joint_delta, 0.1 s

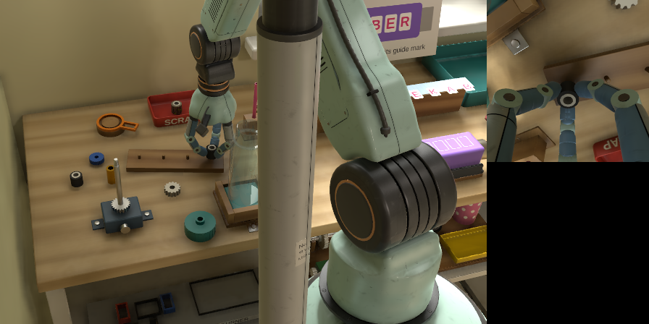R joints 5 37 106 2 29 -21, 467 -44 42, 0 0 -100, 97 25 0, 18, tips 0 -17 146, 15 8 146, -15 8 146. Torso joints 289. Base. Camera -378 503 889, 60 -45 -66, -56 -83 5

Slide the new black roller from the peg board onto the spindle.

R484467512495521521485t500508496i489494495m511494495 B500500500
